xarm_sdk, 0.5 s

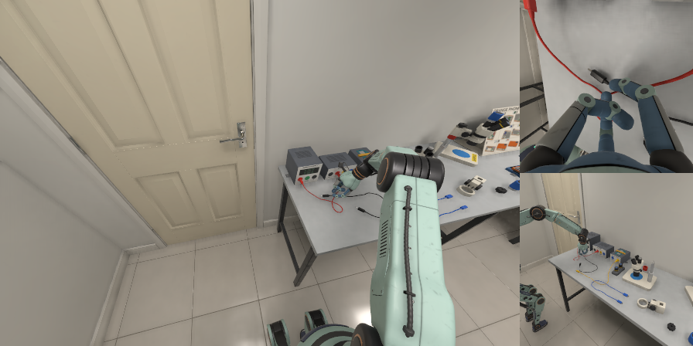R 526 -304 801, 17 40 -90, -35 -83 -43, 20, tips 0 27 98, 12 7 146, -12 7 147. Base. Camera 54 192 1498, 70 -16 -70, -22 -98 0
arm.set_servo_cartesian([525.7, -304.0, 800.7, -154.5, -0.2, -22.6])
arm.set_gripper_position(121)
arm.move_thumb(0.0, 26.8, 98.4)
arm.move_index(11.9, 6.8, 146.5)
arm.move_middle(-12.0, 6.9, 146.5)
base.move(0.0, 0.0, 0.0)

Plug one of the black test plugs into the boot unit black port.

arm.set_servo_cartesian([526.9, -296.8, 798.1, -154.5, -0.2, -18.5])
arm.set_gripper_position(122)
arm.move_thumb(0.0, 27.8, 99.8)
arm.move_index(12.3, 7.1, 146.4)
arm.move_middle(-11.9, 6.3, 146.6)
base.move(0.0, -0.1, 0.0)
